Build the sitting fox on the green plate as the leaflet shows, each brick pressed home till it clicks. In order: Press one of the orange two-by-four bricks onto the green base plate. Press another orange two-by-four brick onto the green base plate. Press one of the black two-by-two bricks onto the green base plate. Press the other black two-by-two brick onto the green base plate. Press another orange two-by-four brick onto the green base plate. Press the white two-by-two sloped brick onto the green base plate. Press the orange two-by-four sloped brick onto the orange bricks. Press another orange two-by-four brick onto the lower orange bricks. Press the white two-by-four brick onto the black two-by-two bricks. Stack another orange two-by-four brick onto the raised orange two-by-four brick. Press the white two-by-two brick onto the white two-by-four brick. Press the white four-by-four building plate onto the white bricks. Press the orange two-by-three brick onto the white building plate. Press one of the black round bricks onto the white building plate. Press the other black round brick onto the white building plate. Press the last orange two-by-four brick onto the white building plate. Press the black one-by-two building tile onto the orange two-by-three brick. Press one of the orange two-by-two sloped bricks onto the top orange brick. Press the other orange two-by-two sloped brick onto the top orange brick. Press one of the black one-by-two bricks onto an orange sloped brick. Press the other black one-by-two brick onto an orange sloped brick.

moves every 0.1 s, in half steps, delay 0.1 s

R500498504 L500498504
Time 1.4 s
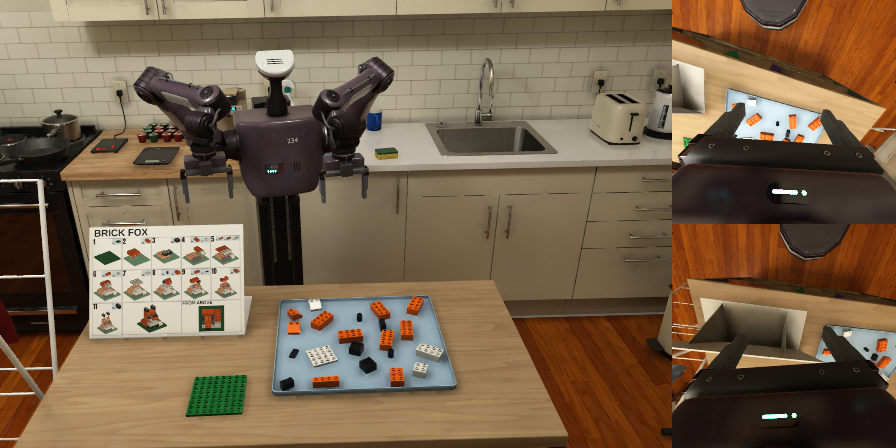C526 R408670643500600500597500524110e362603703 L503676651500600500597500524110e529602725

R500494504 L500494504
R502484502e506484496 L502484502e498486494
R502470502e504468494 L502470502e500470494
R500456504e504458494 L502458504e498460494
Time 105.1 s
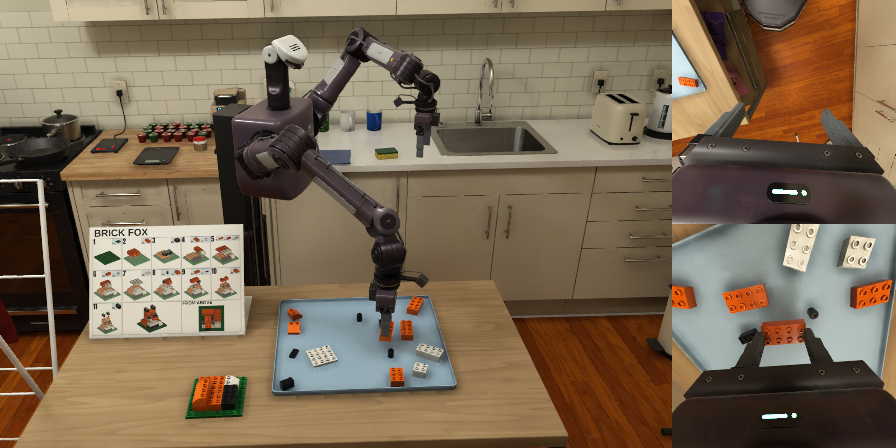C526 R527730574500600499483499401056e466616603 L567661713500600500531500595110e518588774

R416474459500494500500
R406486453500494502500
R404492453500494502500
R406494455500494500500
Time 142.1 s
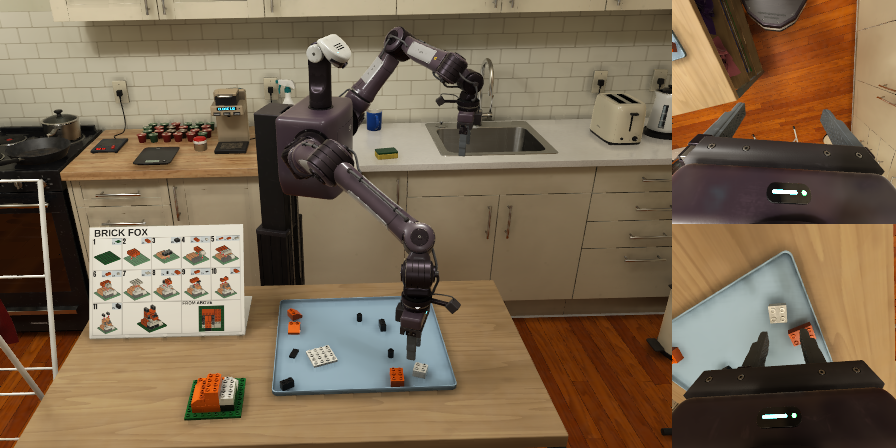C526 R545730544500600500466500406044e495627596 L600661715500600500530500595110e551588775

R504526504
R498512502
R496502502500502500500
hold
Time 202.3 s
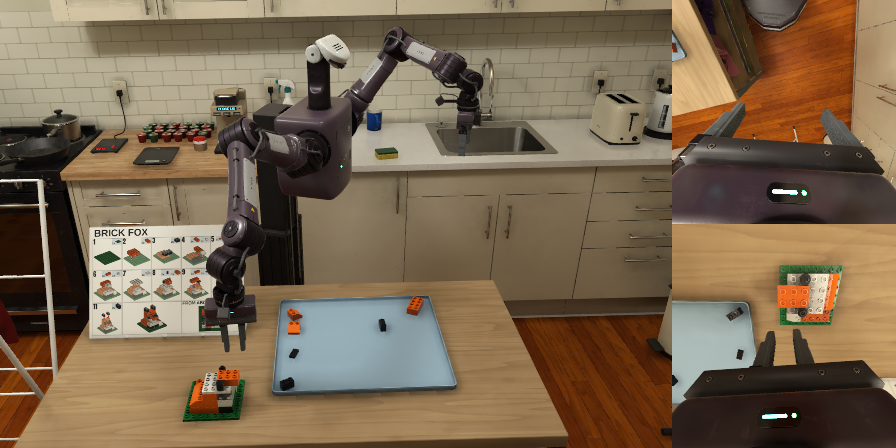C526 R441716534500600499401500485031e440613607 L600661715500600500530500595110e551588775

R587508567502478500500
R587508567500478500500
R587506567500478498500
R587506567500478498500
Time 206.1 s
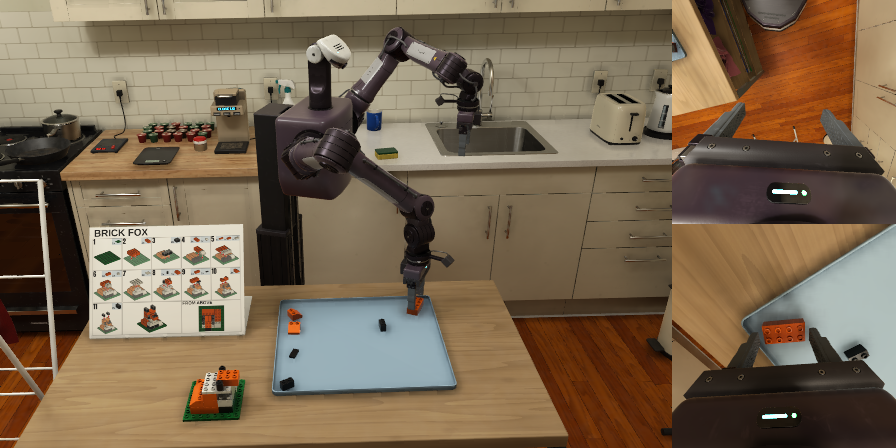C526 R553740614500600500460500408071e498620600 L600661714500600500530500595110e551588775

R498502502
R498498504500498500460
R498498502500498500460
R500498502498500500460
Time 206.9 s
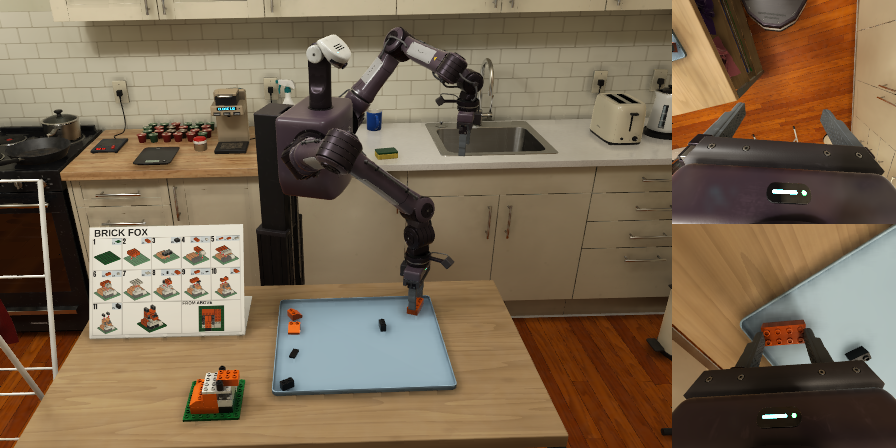C526 R553741615500600500461500408056e499620600 L600661714500600500530500595110e551588775

R498498502500500500490
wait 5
R498486502
R498470502
R494450500
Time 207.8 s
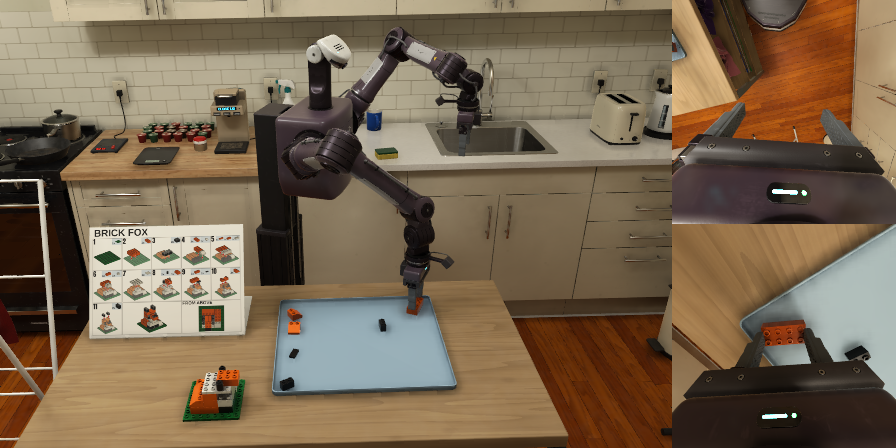C526 R553740614500600500461500408056e498620600 L600661714500600500530500595110e551588775

R488436496500498500500
R466440478500494500500
R442452461500494500500
R425468447500494500500
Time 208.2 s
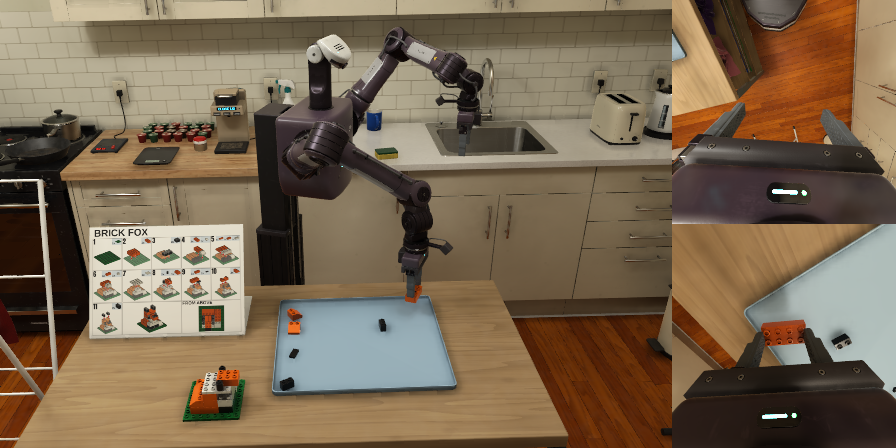C526 R550728612500600500463500407056e489615600 L600661715500600500530500595110e551588775

R417482439498492500500
R415488439498492502500
R415488443500492502500
R415488443498492502500e428490515
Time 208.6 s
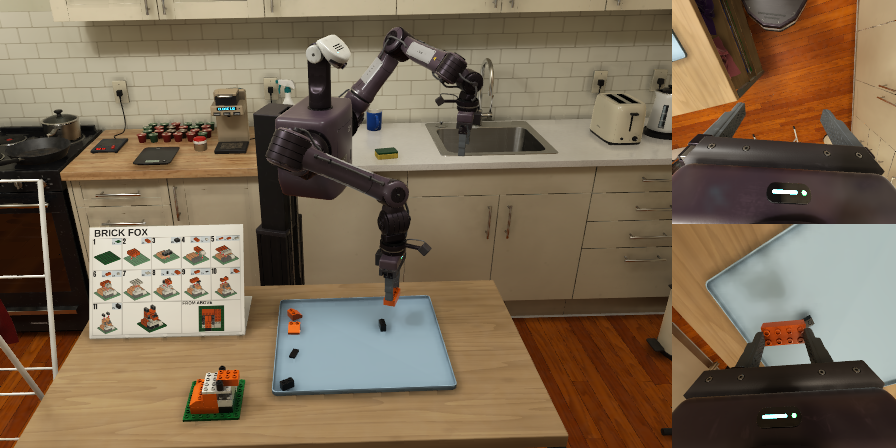C526 R533723599501600500468500405056e466618596 L600661714500600500530500595110e551588775

R413488441498492502500e442464529
R411484439498492500500e450456536
R411486439500492500500e458458536
R411488439500494500500
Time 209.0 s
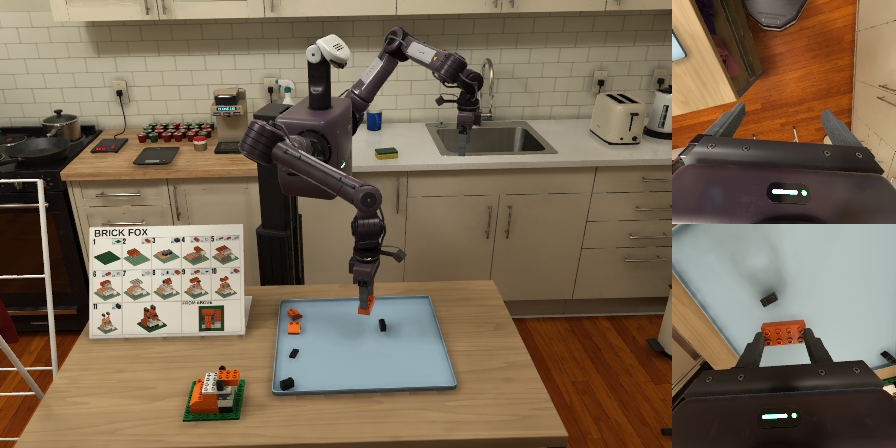C526 R512721585501600500475500403056e449610604 L600661715500600500530500595110e551588775

R413488439498494500500
R413486439498492502500
R413486439500492502500
R413488441500492500500
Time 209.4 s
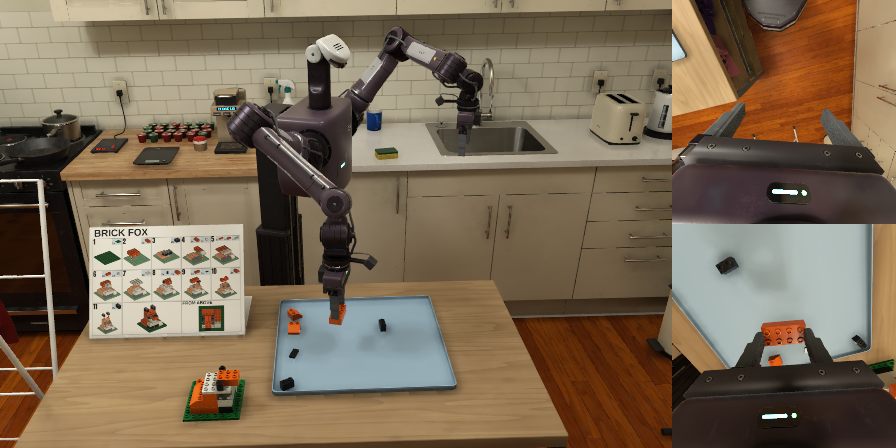C526 R495719572500600500480500402056e445605610 L600661714500600500530500595110e551588775

R413488441498492500500
R415486439498492500500
R415486439500492500500
R413488441500492500500
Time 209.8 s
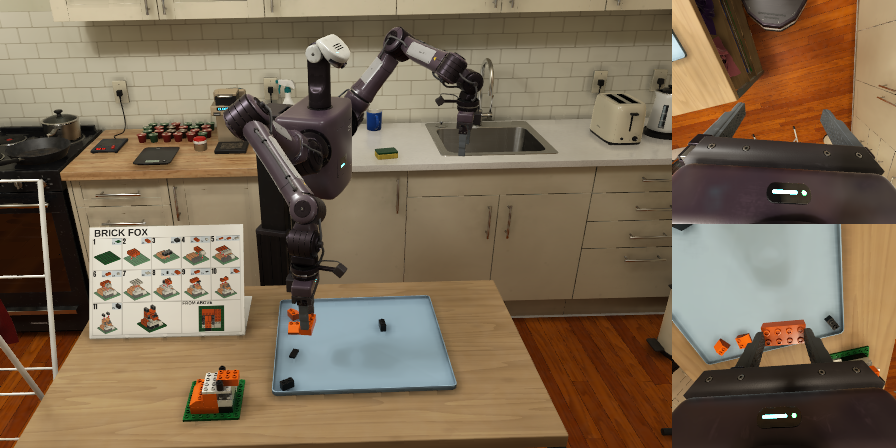C526 R474716557500600500487500401056e443602613 L600661714500600500530500595110e551588775

R415488441500492500500
R415486441498492502500
R413486441498492502500
R413488441500494500500
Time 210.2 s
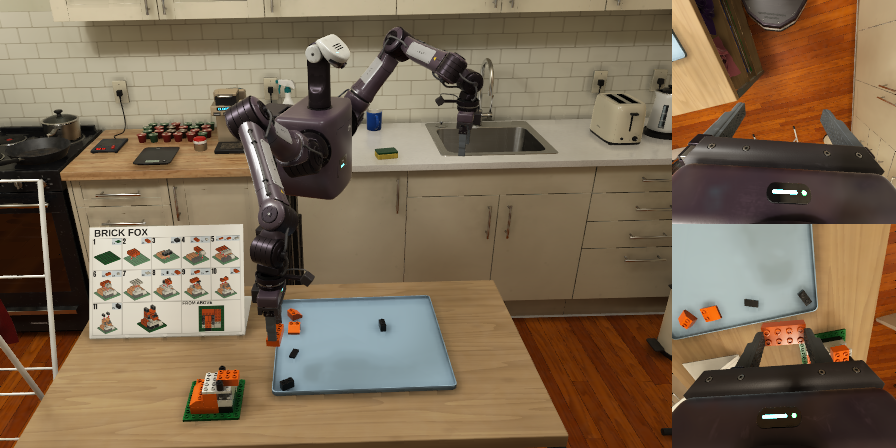C526 R458714545500600500492500400056e444603612 L600661714500600500530500595110e551588775

R415488441500494500500
R417490441498492500500
R419492445498492500500
R428498451498494500500
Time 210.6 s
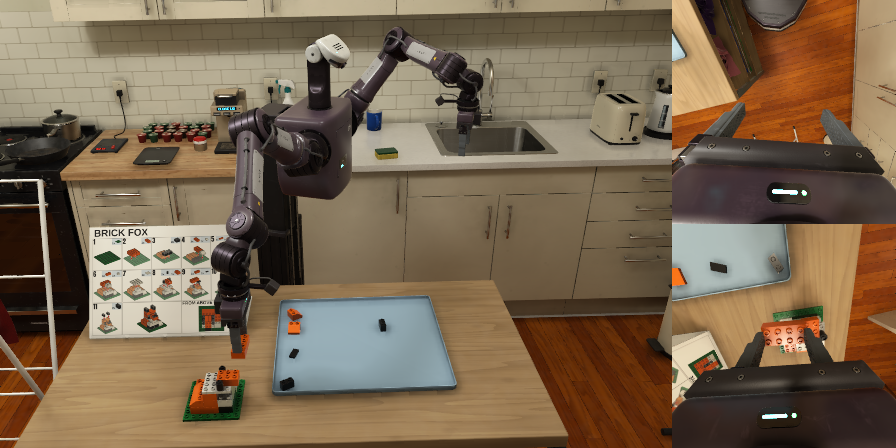C526 R437712530500600500499500400056e447612604 L600661714500600500530500595110e551588775

R436508457498494500500
R454522468500494502500
R470532482500496502500
R486530494498498500500
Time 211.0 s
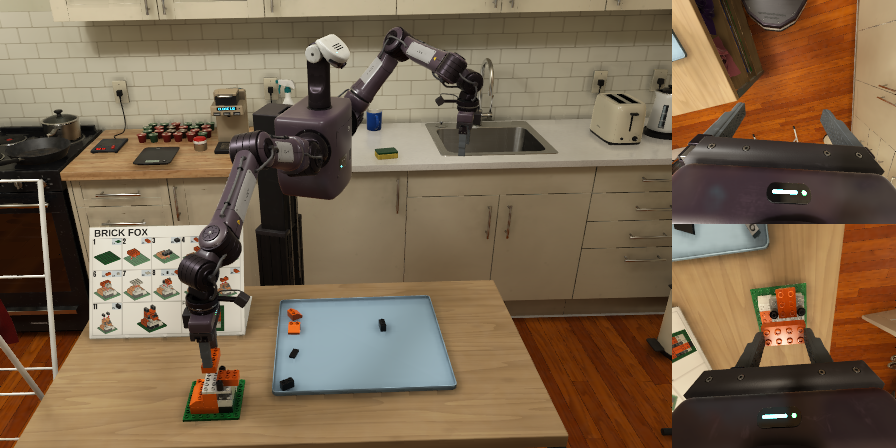C526 R426714521500600500503500400056e447621599 L600661714500600500530500595110e551588775

R494524500
R498518504
R498514504
R500508502
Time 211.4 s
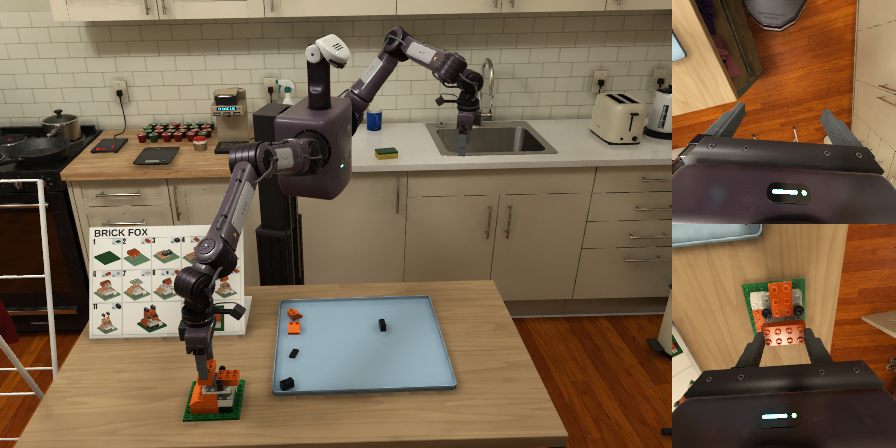C526 R424720520500600500504500400056e446625598 L600661715500600500530500595110e551588775

hold
hold
hold
hold
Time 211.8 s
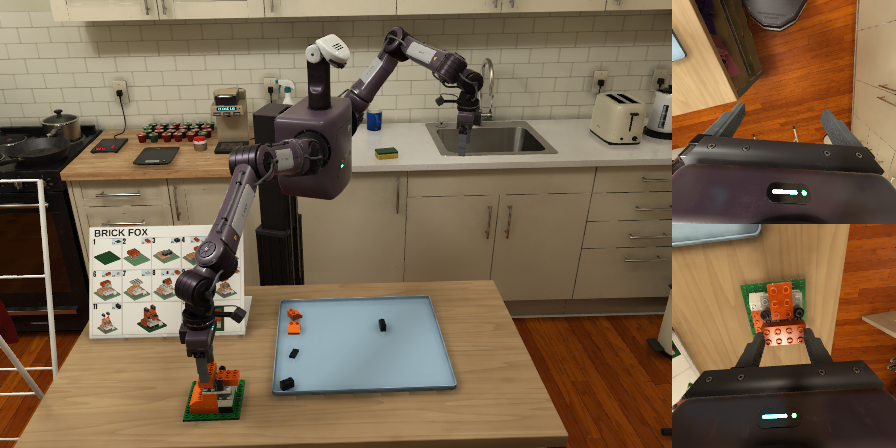C526 R424721520500600500504500400056e446626598 L600661714500600500530500595110e551588775

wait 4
R502500504
R506502504
R508502502
hold
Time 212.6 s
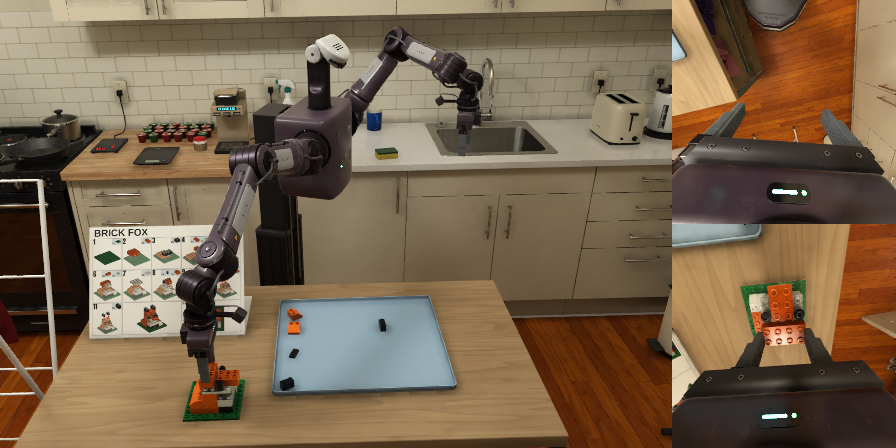C526 R425722520500600500504500400056e447626597 L600661714500600500530500595110e551588775

R502502504
R500504504
R500508504
R498508504
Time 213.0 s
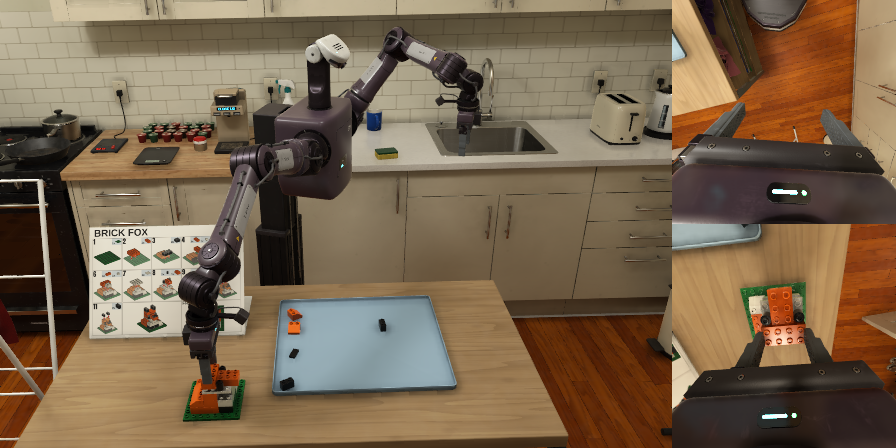C526 R426723520500600500504500400056e447627597 L600661714500600500530500595110e551588775

R498510504
R500514504
R500518504
R500522502
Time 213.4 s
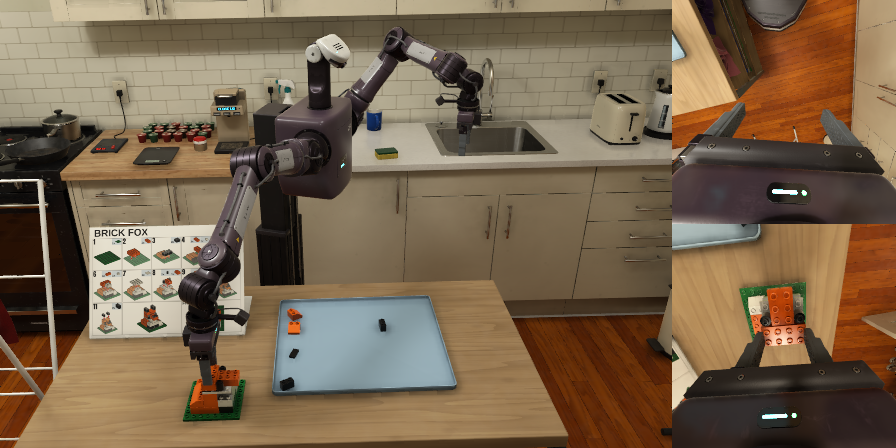C526 R426724520500600499503499400056e447628597 L600661715500600500530500595110e551588775

R500526502
R500530502
R500534504
R500532504
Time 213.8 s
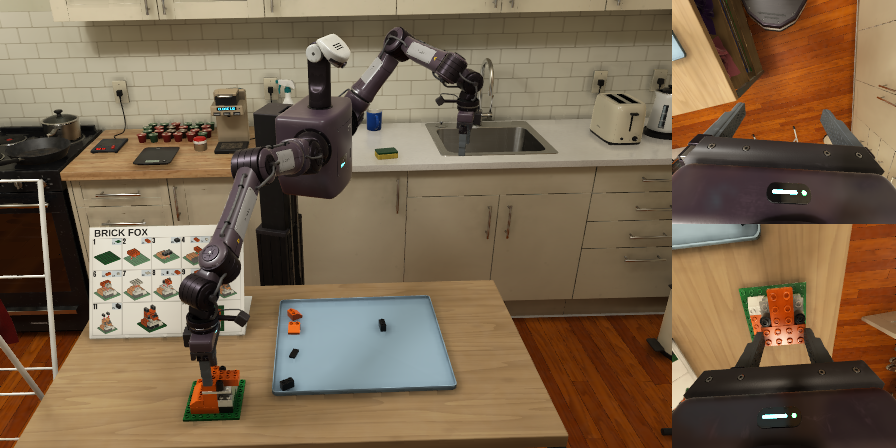C526 R426724520500600499503499400057e447629597 L600661715500600500530500595110e551588774

R500536504
R500540504
hold
hold
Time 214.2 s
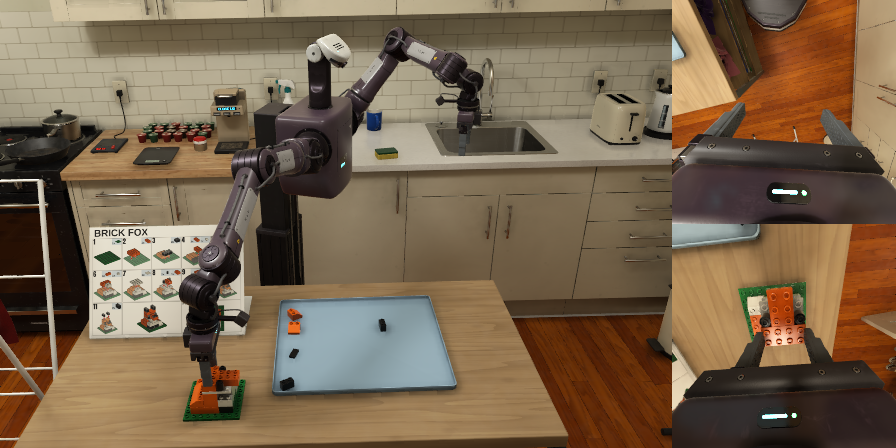C526 R426724520500600499503499400056e447630596 L600661716500600500530500595110e551588774

hold
R500518504
R500500504502500500510
R500496504502500500508
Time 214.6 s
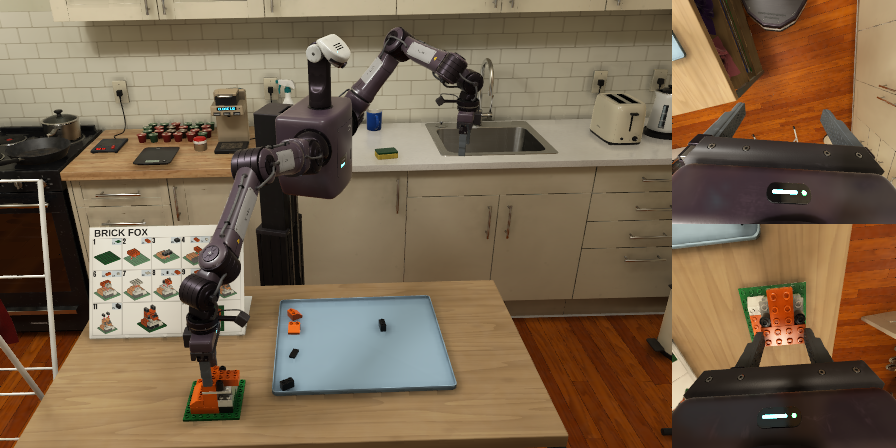C526 R426724520500600499503499400056e447629597 L600661715500600500530500595110e551588774

hold
hold
hold
hold
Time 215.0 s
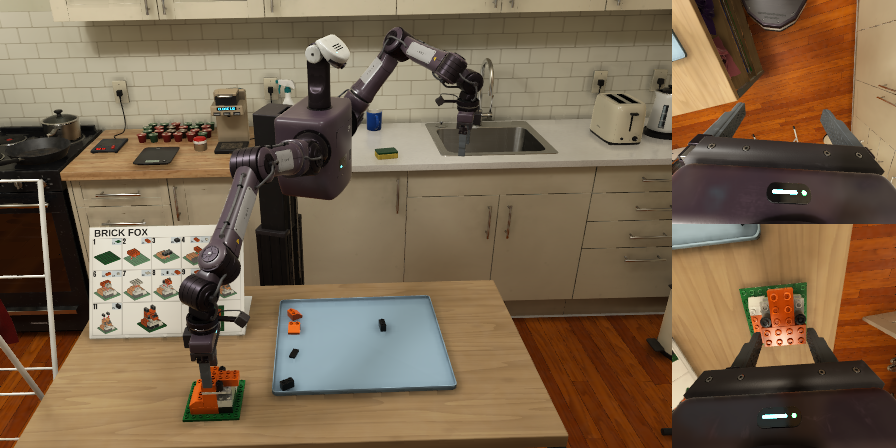C526 R426724520500600500503500400064e447627597 L600661714500600500530500595110e551588775

R498496502
R498488502
R502476506
R512466516500504500500
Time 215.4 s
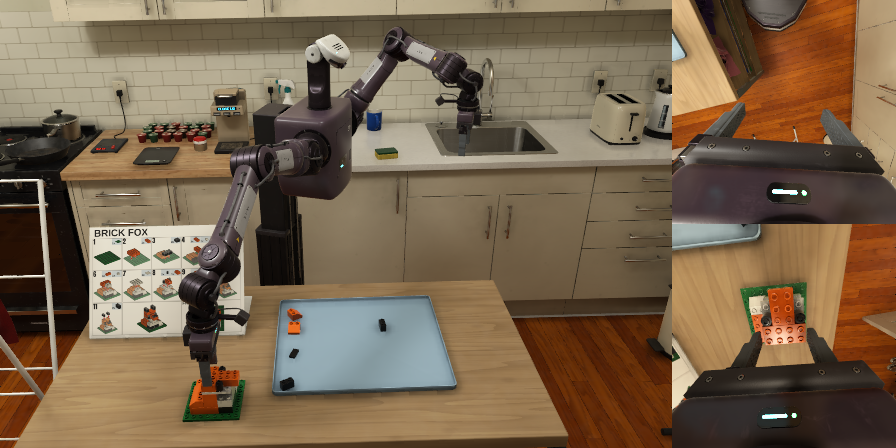C526 R426722520500600500503500400064e447625598 L600661714500600500530500595110e551588775

R524464530500508500480
R540480550500512500500
R557500565500514498500
R567514573500514498500e480460530
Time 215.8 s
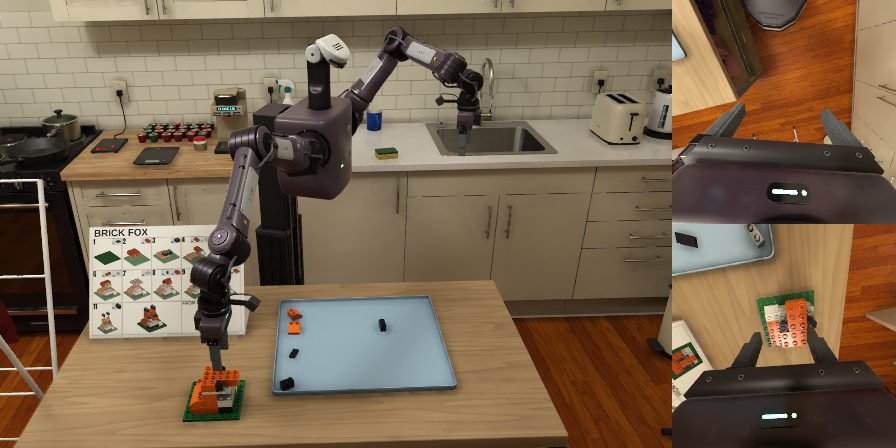C526 R433718528500600500496500400064e447617602 L600661715500600500530500595110e551588775

R569518575500514500500e480472526
R569520575502514500500
R567522575502516500500
R567522575500516500500
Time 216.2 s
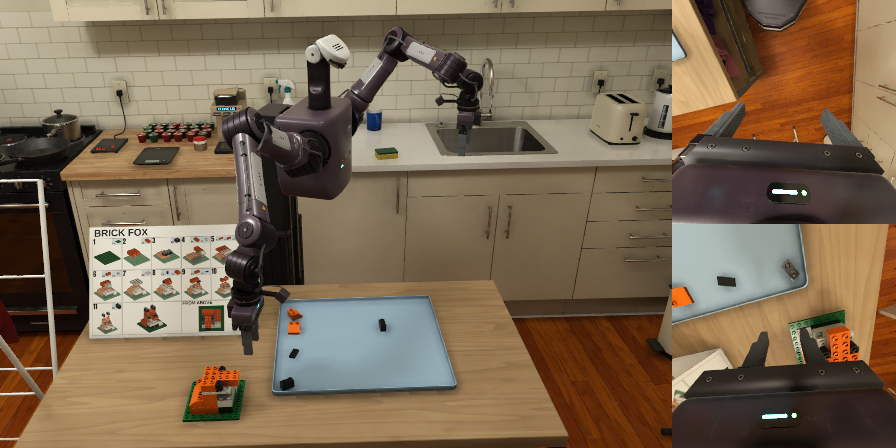C526 R450723545500600500484500401044e441607610 L600661714500600500530500595110e551588775

R565522573500514500500
R561524569500514498500
R557526561500512498500
R544532550502512500500
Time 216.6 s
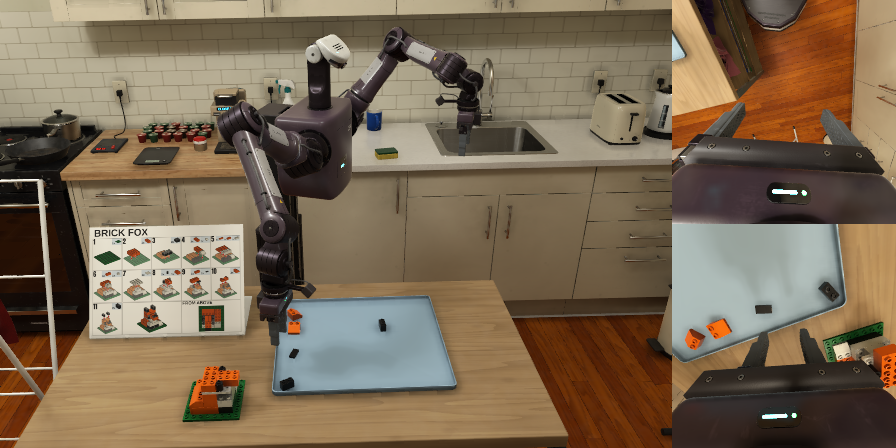C526 R463728559500600499474499403044e439606612 L600661715500600500530500595110e551588775

R532538538502510500500
R520536522
R506526508
R498514504
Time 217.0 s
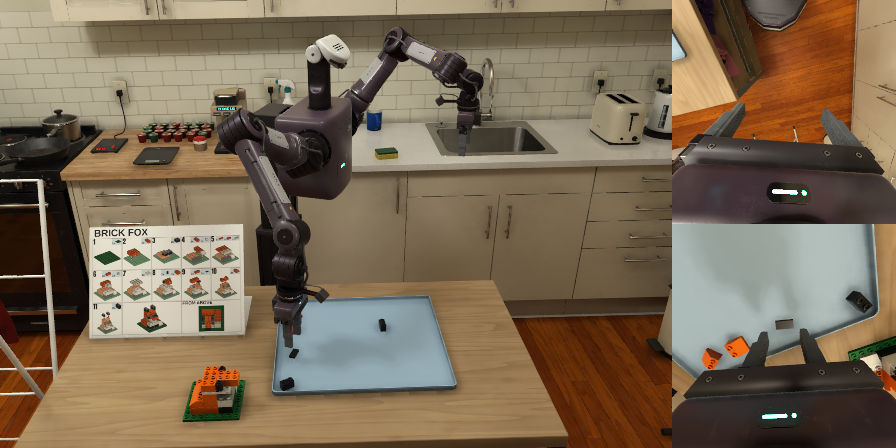C526 R469736565500600500469500405044e439611609 L600661714500600500530500595110e551588775

hold
hold
hold
hold
